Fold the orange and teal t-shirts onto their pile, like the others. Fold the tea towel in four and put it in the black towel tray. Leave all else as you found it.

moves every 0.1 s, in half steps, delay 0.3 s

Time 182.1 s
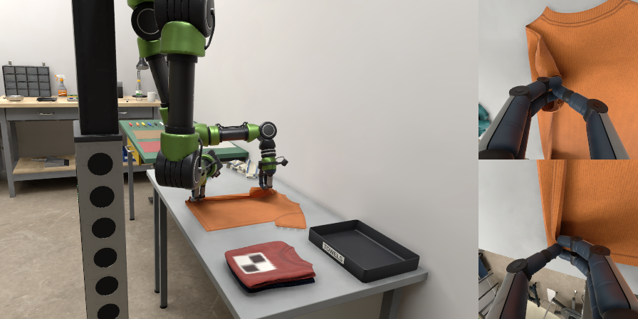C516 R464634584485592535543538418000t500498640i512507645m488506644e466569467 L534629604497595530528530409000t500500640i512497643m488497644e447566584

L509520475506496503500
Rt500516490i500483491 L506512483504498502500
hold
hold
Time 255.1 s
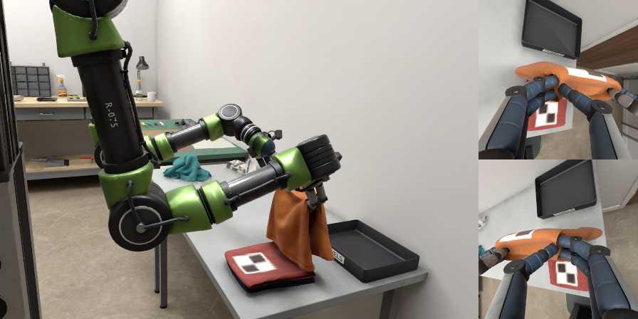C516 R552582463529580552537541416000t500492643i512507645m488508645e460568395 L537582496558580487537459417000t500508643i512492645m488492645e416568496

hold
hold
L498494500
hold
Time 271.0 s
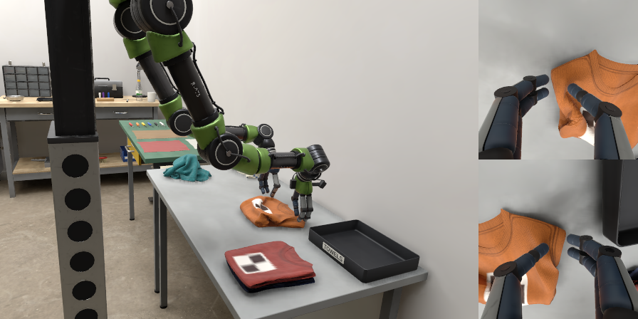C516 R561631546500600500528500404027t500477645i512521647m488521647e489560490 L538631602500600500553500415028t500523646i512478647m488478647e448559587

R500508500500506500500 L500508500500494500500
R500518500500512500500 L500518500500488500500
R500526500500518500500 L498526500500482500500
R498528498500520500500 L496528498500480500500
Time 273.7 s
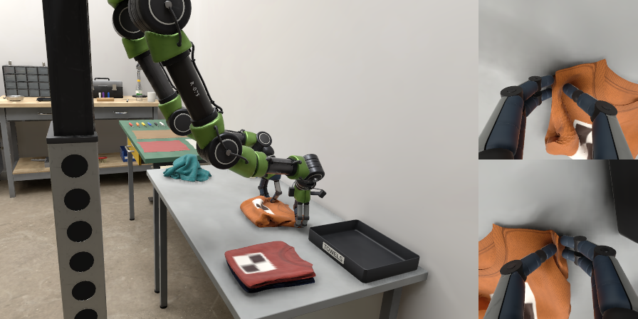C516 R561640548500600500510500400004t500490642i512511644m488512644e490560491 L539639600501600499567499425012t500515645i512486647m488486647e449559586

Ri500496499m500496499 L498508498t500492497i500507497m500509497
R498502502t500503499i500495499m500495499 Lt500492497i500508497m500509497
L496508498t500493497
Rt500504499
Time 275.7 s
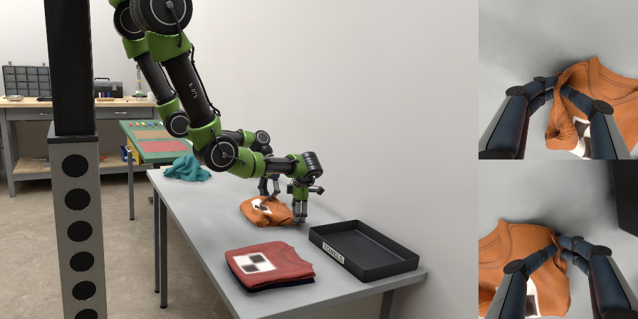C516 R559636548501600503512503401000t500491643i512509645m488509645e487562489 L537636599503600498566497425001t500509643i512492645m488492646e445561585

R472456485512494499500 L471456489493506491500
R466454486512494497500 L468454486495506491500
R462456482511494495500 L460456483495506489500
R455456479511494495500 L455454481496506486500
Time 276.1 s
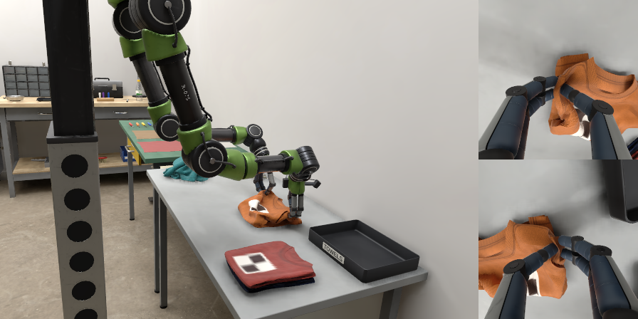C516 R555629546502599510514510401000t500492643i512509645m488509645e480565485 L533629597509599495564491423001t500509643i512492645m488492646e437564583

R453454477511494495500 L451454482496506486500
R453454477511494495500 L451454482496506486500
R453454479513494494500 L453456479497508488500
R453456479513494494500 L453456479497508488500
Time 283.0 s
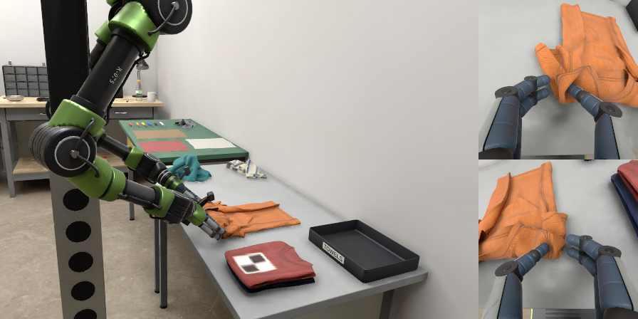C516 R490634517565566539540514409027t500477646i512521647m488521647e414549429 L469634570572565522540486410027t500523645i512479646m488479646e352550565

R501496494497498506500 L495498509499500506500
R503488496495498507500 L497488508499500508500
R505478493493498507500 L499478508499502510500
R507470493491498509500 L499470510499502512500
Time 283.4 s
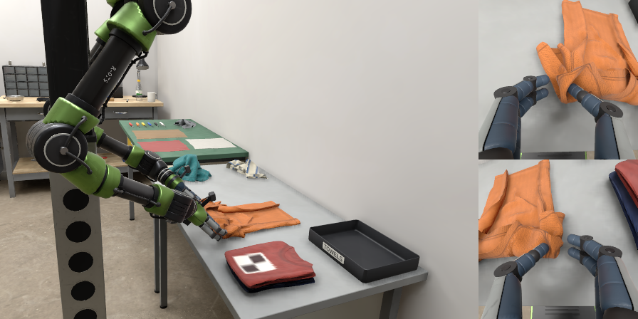C516 R491634515563568538540514409028t500477645i512522647m488522647e408549434 L468634571571568521540486409028t500523645i512478646m488478646e353550558

R509468491489500509500 L499466510500502514500
R507466491489500509500 L499466512500500514500
R507466491489500509500 L499466512500500516500
R509464491489498509500 L499466512500500516500
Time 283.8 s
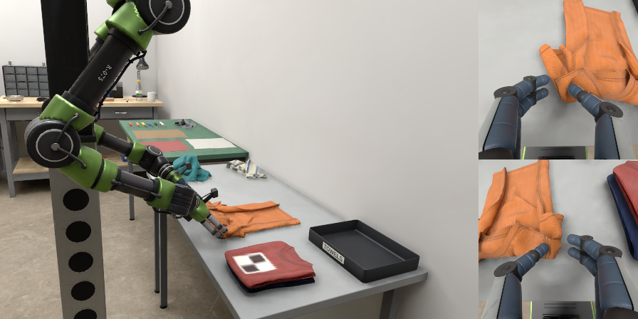C516 R491631514560571537541512409028t500477645i512522647m488522647e403548440 L467631572567571520540488409028t500523645i512478646m488478646e353549553

R509466491487498510500 L499466512500502516500
R513468494486498516500 L504470514498502520500
R518474498483498522500 L510472515495502527500
R524476501481500528500 L518476516494502533500
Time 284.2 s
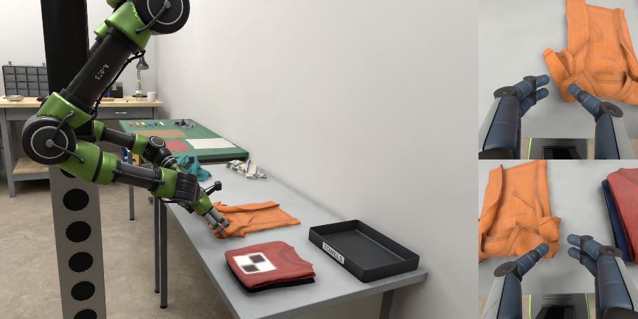C516 R492626513556576532540509409028t500477645i512522647m488522647e400547442 L467626574561577520540491409028t500523645i512478646m488478646e354548550

R527478503477500531500 L520476518492500537500
R527478503478500533500 L520478518490500537500
R527478503478500533500 L520478518491500539500
R526478501478500533500 L520478518490500537500
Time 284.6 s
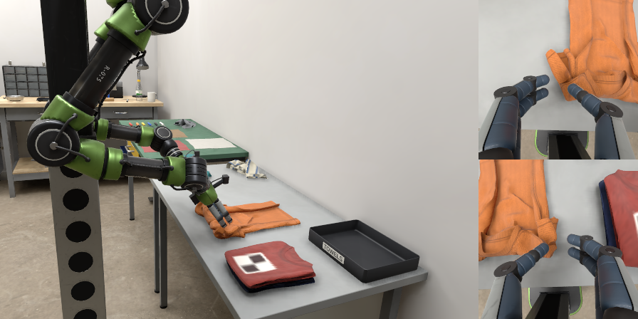C516 R494622512547585526541506409028t500477645i512522647m488522647e401549445 L468622576551585517540495409028t500523645i512478646m488478646e356550549

R524478501479498531500 L518480516492502537500
R518484502484498522500 L514484512493500527500
hold
R504496500495500507500
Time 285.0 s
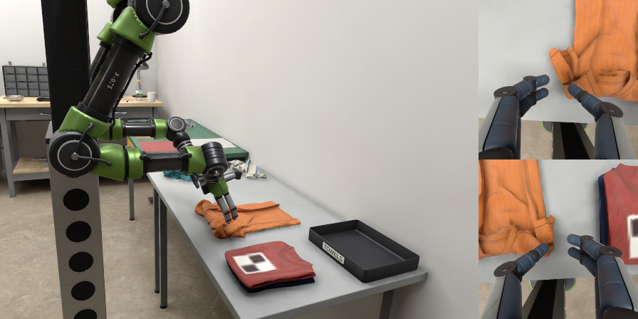C516 R498619513531594516540502408028t500477645i512522647m488522647e410556450 L471619578533594512541498409028t500523645i512478646m488478646e365557553

hold
hold
hold
hold
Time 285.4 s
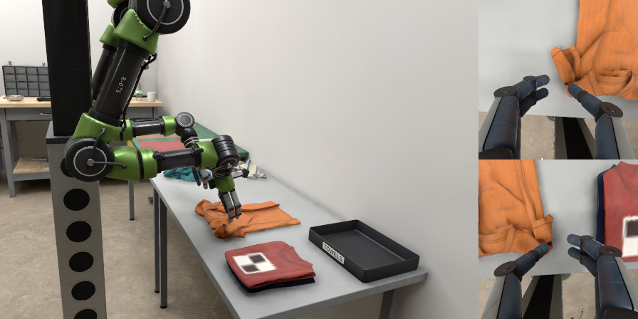C516 R500617513524597511541500409028t500477645i512522647m488522647e416560453 L472617579524597510541500409028t500523645i512478646m488478646e372561556

hold
R502500502
R502500502
R502500502
hold
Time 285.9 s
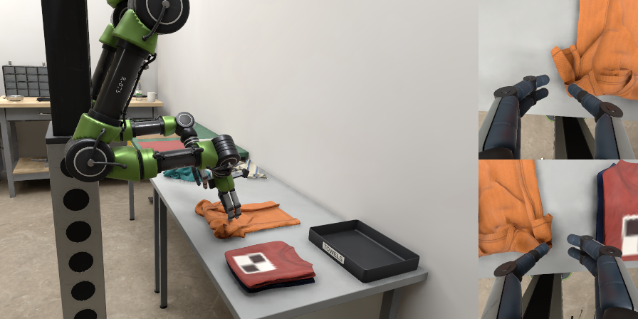C516 R500617513523597510541500409028t500477645i512522647m488522647e416560453 L472617579524597510541500409028t500523645i512478646m488478646e372561556

hold
hold
R529506525500500502500t500502500i500499500m500498500 L537504506500502502500t500499500
R558510547498500504500t500505499i500496499m500495499 L572508510498502504500t500495499i500503500m500503500
R585514568497500506500t500502499i500498499m500498499 L607512515497500508500t500499500i500501500m500501500
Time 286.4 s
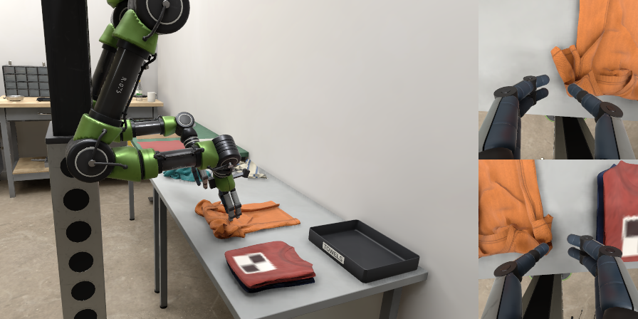C516 R500617513523597510541500409028t500477645i512522647m488522647e417560453 L472617579524597510541500409028t500523645i512478646m488478646e372561556

R596514577497500508500t500501500i500499500 L621516518497500508500t500495498i500504499m500504499
R600516579497500508500t500499501 L625516517495500509500t500501501i500499501m500500501
R598514579497500508500m500501501 L623514518497500508500t500502501i500499501
R596514577497500508500 L621512516497500508500
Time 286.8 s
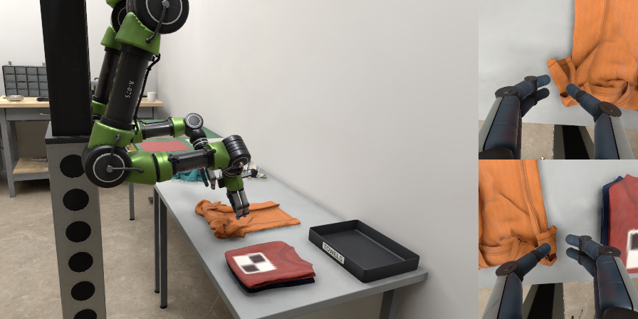C516 R508619519521597509541500409022t500480645i512520646m488519646e425564456 L482619581521597509540500408024t500521645i512480646m488479646e380564561

R596512577497500508500 L621512516497500508500
R596512577497500508500 L621514516495500507500
R596512577497500508500 L621514518495500507500
R596514577497500508500 L621514518495500507500
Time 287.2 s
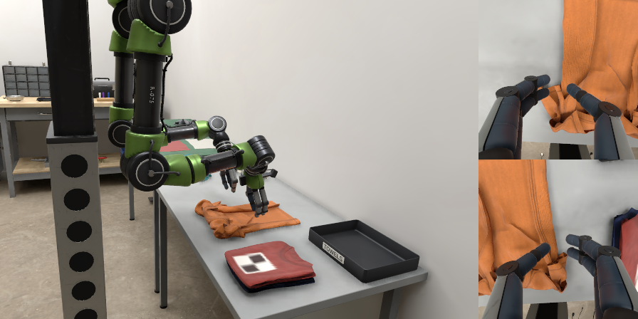C516 R523622532517598507541500409024t500479646i512520646m488521647e445569466 L501622584516598508540500409026t500522645i512479647m488479647e400569569

R596514577497500508500 L621512518497500508500
R596514577497500506500 L621512516497500508500
R591512574497500506500 L615512515497500508500
R573516558497500506500 L590516513497500506500
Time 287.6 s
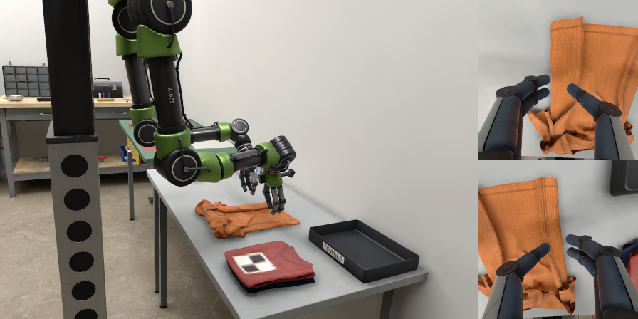C516 R538624544512599505541500409024t500479646i512520646m488521647e463569477 L520624586512599505540500409026t500522645i512479647m488479647e420569575

R551520538497500508500 L562520511497500506500
R531524523497500508500 L537524508497500508500
R522526516497500508500 L527526507495500509500
R520526512497500508500 L523526505495500509500
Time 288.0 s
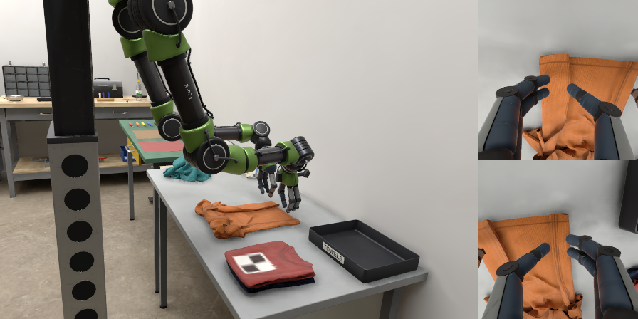C516 R552627554507600503541500409024t500479646i512520646m488520647e481564489 L537627589507600503540500409026t500522645i512479647m488479647e440563580

R519526510497500508500 L521526506495500509500
R513518507497500506500 L515520504
R506510503
hold
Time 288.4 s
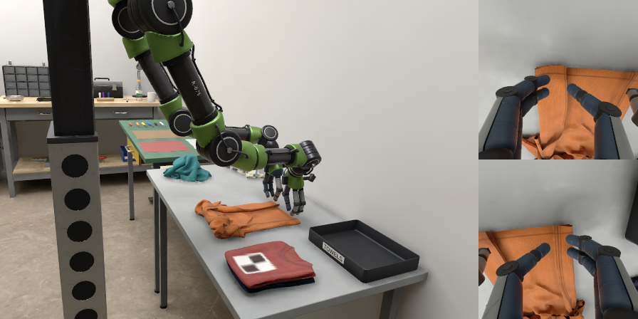C516 R556631557502600501541500409024t500479646i512520646m488520647e489559494 L541631590502600501540500408026t500522645i512479647m488479647e450559583

hold
L498496498
hold
hold
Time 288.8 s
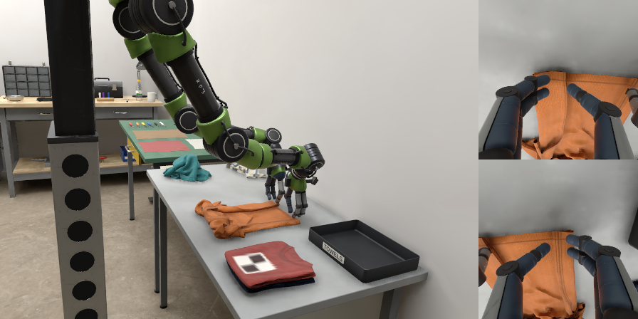C516 R557633558500600500541500409024t500479646i512520646m488520647e493557496 L543633590500600500540500408026t500522645i512479647m488479647e454557584

hold
hold
L496496498
hold
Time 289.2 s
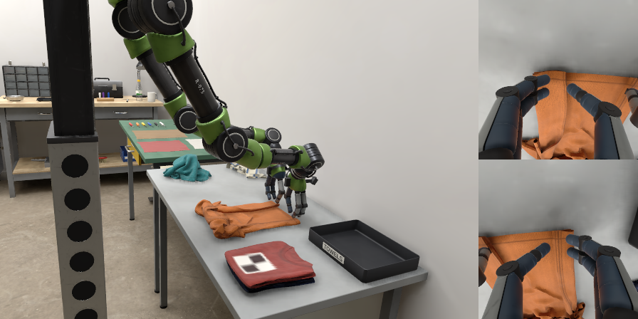C516 R557633558500600500541500409024t500479646i512520646m488520647e493557496 L543633590500600500540500408026t500522645i512479647m488479647e454556584

hold
hold
R498498498
hold
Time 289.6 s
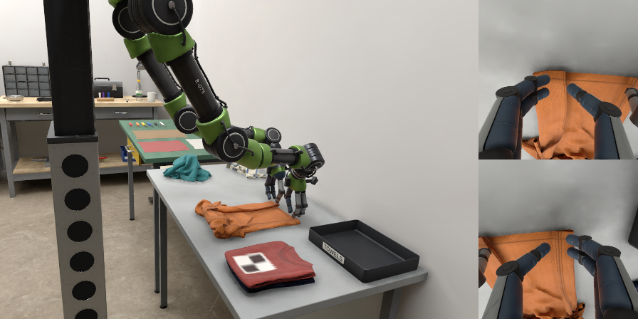C516 R557633558500600500541500409024t500479646i512520646m488520647e493557496 L543633590500600500540500408026t500522645i512479647m488479647e454557584

hold
R498504498 L498504498
R498510500 L500510498
R498514500 L500514498
R498516500 L500516498
R500516500 L500516498
R498518500 L500516498
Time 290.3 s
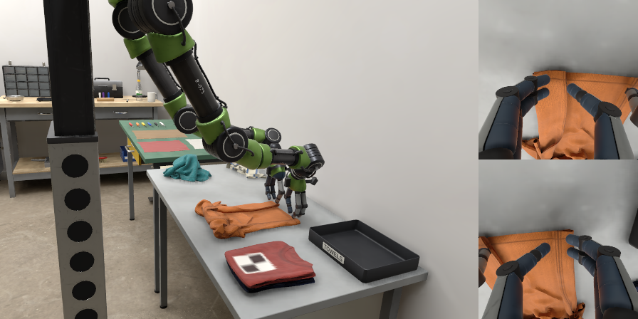C516 R557634558500600500541500409024t500479646i512520646m488520647e493557496 L543634590500600500540500408026t500522645i512479647m488479647e454557584

R498518500 L500516498
R498518500 L500516498
hold
L498506498
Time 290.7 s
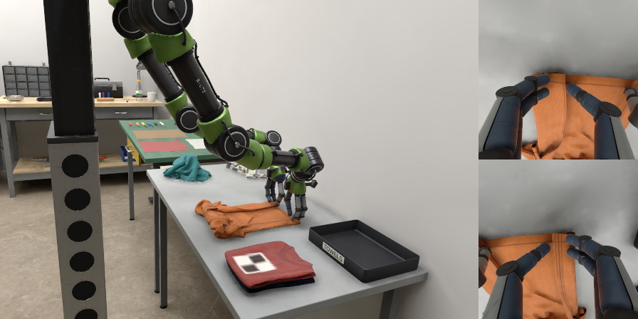C516 R557637558500600500541500409024t500479646i512520646m488520647e494556497 L543636590500600500540500408026t500522645i512479647m488479647e456556584

hold
L498500498
hold
hold
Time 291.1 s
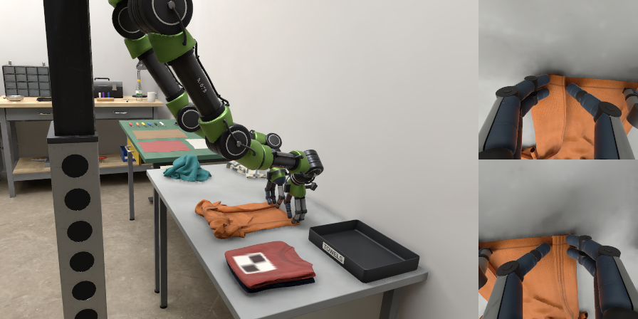C516 R557639558500600500541500409024t500479646i512520646m488520647e495556498 L543639590500600500540500408026t500522645i512479647m488479647e457555585

R500500498t500501499m500499499 L498498500i500501500m500501500
R500500496t500505498i500497499m500496498 L496498502t500496499i500504499m500505499
R501500494t500509497i500494498m500493498 L495498505t500491498i500507498m500508498
R501500494t500510497i500493498m500492498 L495498507t500489496i500509497m500509497
R501500494 L495498507t500491497i500508498m500508498
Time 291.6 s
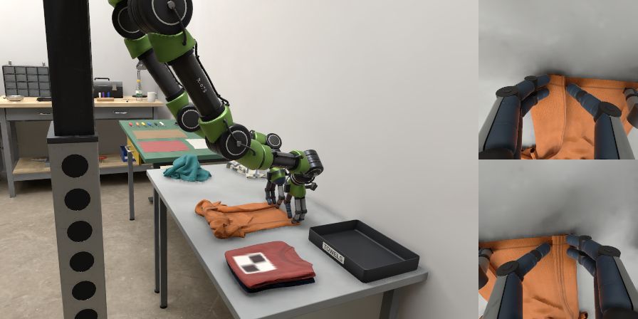C516 R557639558500600500541500409023t500480645i512520646m488520646e495556498 L543639590500600500540500408025t500522645i512479647m488479647e457555585

R501498494t500505498i500496499m500495499 Lt500494498i500506499
R499498492t500504499i500496499m500496499 L495498505t500496499m500504499
R501498492i500497500 L497498504i500503499m500503499
Rt500503500i500497500m500497500 L495498507t500497500i500503500m500503500
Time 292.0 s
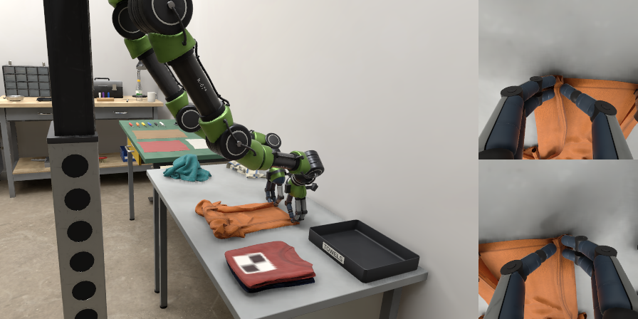C516 R558639557500600500541500409006t500489642i512513644m488512644e495556497 L543639591500600500540500408005t500511642i512489644m488489645e456555585

R501498494 Lm500503500
Rt500503500i500498500m500497500 L497498504i500503500
Rt500504499i500497500m500496499 Lt500496499i500504499m500504499
hold
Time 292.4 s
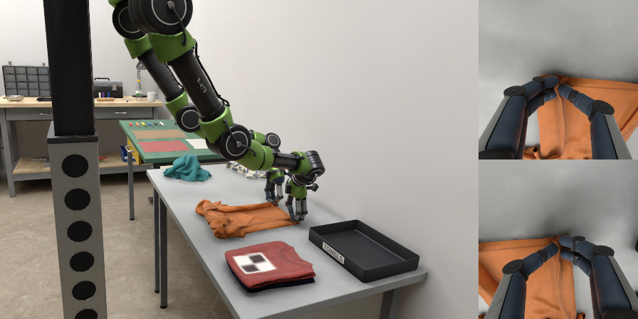C516 R558639556500600500541500409001t500492642i512510644m488510644e495556497 L542639592500600500540500408000t500508642i512492644m488491644e456555585

Rt500504498i500497499m500496499 Lm500504499
Rt500505498i500497499 Lt500496499i500504499
Lm500505499
Ri500497499 Lt500495498m500505498
Rm500496499 Li500505498m500506498
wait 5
R500494496 L497492504
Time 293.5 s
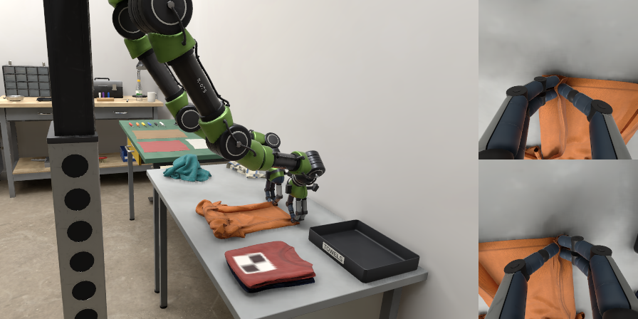C516 R558639556500600500541500409000t500493643i512508644m488508645e495556497 L542639592500600500540500408000t500508643i512493645m488492646e456555586

R501490492 L493486509
R503486488 L491480513
R503484488i500497499 L490476515
R503482488 L490476515
R503482488 L490476515
R503482488 L492476515
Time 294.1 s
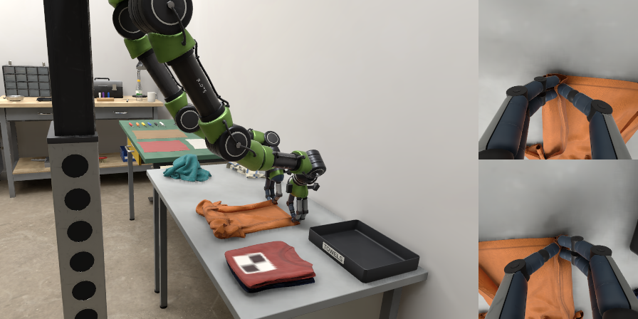C516 R559638555500600500541500409000t500493642i512508644m488508645e495556496 L542637594500600500540500408000t500508643i512493645m488492646e455556586

R503482488 L492476515
L493482511
R501492494
hold
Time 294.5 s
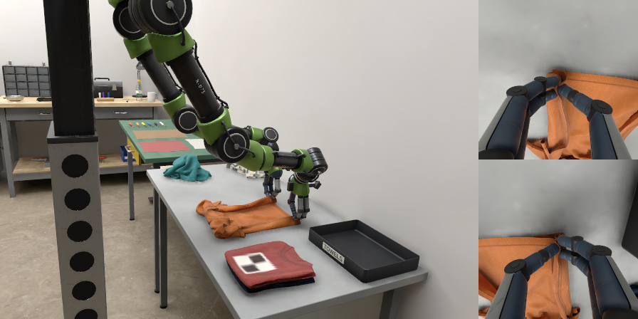C516 R560635553500600500541500409000t500493642i512508644m488508645e494557495 L541633596500600500540500408000t500508643i512493645m488493645e453557586

hold
hold
hold
R500502496 L493498509
R501504492 L488498518
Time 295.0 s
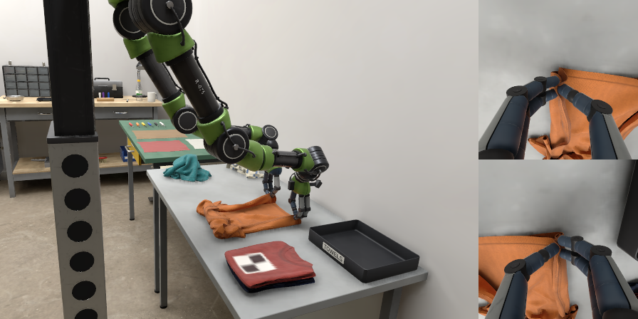C516 R560634552500600500541500409000t500493642i512508644m488508645e494557494 L540632597500600500540500408000t500508643i512493645m488493645e452557586

R503508490 L485498528
R503510488 L483498530
R503510488 L484498532
R503510488i500497499 L484498532
R503508488t500501500i500501500m500500499 L487500528
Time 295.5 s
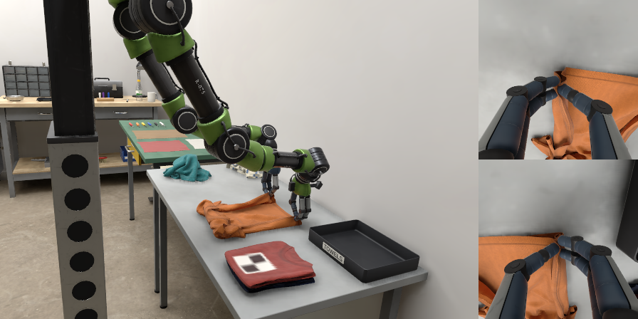C516 R560635551500600500541500409000t500493642i512508644m488508645e494557494 L539632600500600500540500408000t500508643i512493645m488493645e452558587

R503504490t500492502i500507501m500507501 L488504522
R503502490t500487503i500511502m500511502 L492506517
R503500490t500487503i500510502m500511502 L492508515
R503500490t500492501m500507501 L491508513
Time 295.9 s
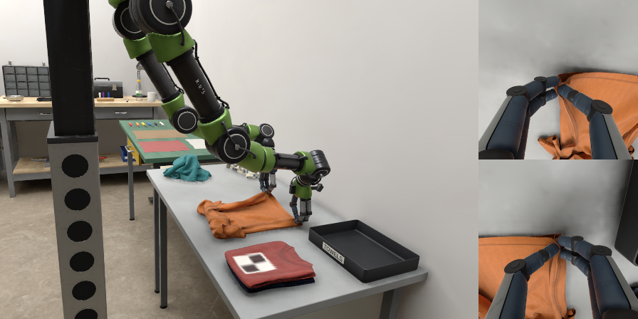C516 R561637550500600500541500409000t500493643i512508644m488508645e495557494 L537632604500600500540500408000t500508643i512493645m488493645e451558589

R503500490 L491508513
R503500490 L491508513
R503500490 L492508515
R503500490 L492508515
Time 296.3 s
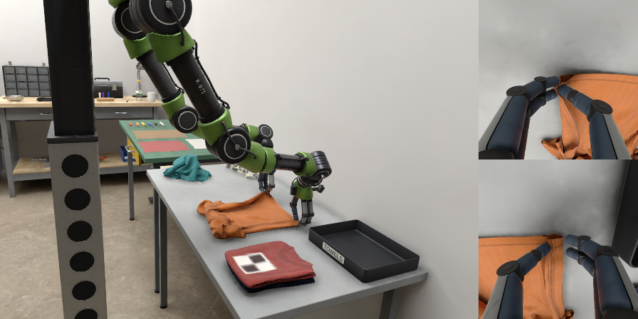C516 R562637548500600500541500409023t500479646i512519647m488519647e495557493 L536633607500600500540500408000t500508643i512493645m488493645e451557590

R503500488 L491508513
R504500485 L493506509
R506500481
R508500479
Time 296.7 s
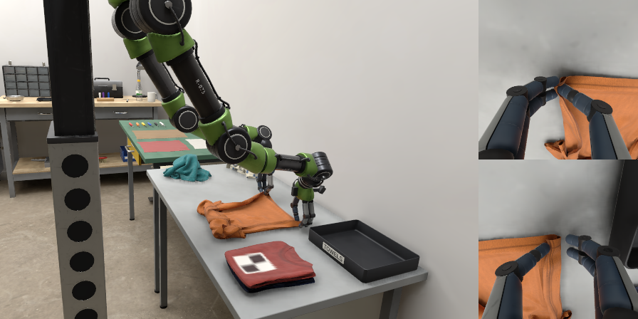C516 R562638547500600500541500409024t500479645i512520647m488520647e495557493 L535635610500600500540500408000t500508643i512493645m488493645e451557591

R507498477t500501500
R507498477
R507498477
R507498477
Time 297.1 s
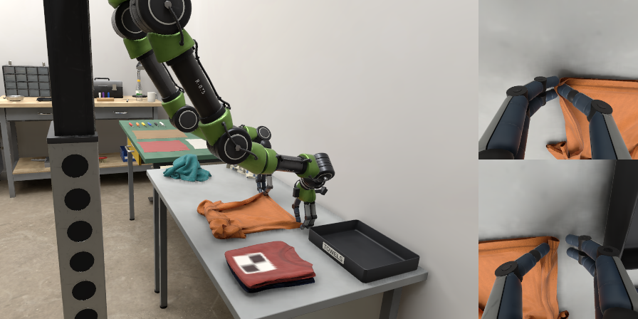C516 R564638544500600500541500409024t500478645i512520647m488520647e496557492 L534636611500600500540500409000t500508643i512493645m488493645e451557591

R507496477
R503490488
R498482500
R493474509
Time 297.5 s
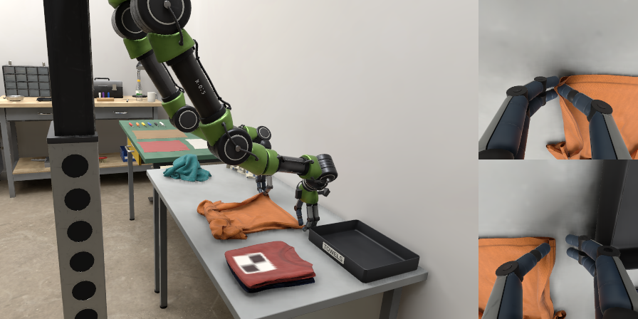C516 R565638541500600500541500409023t500479645i512520647m488520647e496557490 L534636611500600500540500408000t500508643i512493645m488493645e451557591

R490470515
R490470515
R490472515
R493478511
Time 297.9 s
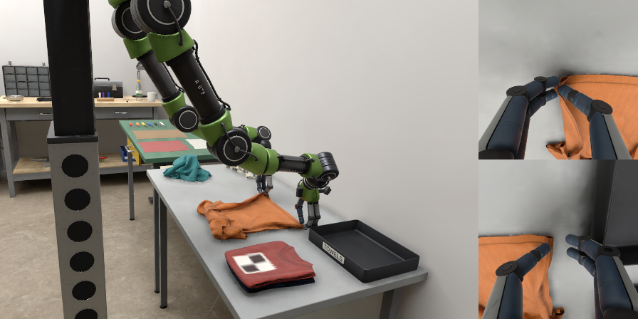C516 R565635540500600500541500409023t500479645i512520647m488520647e496557490 L534636611500600500540500408000t500508643i512493645m488493645e451557591

hold
hold
hold
hold
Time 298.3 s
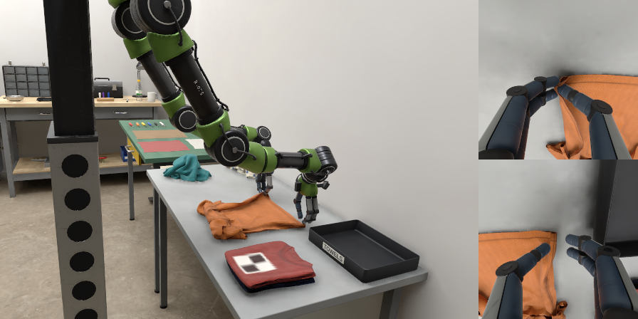C516 R564631543500600500541500409023t500479645i512520647m488520647e494558490 L534636611500600500540500408000t500508643i512493645m488493645e451557591

hold
R496508500t500499500i500501500m500501500
R492518503
R491526505i500501500
R491528507
R491530507
